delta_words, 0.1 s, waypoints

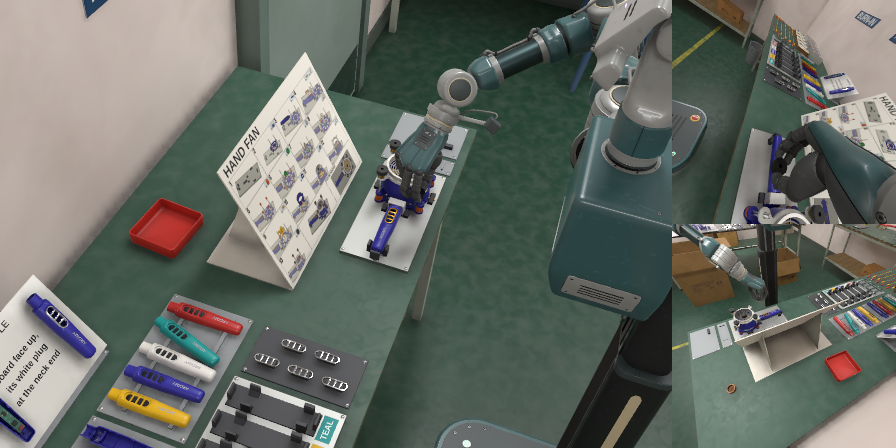R 224 1086 1154, 0 100 0, -65 0 -76, 17, tips 15 29 124, 24 62 125, 6 60 125, -10 43 56, -22 42 51. Base. Camera 1963, 4 72 69, 100 -5 0

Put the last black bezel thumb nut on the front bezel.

R right 9 up 8 away 27 tipaway 0 close 15t501513496i499493498m500495498r500500500l500500500 B501501500
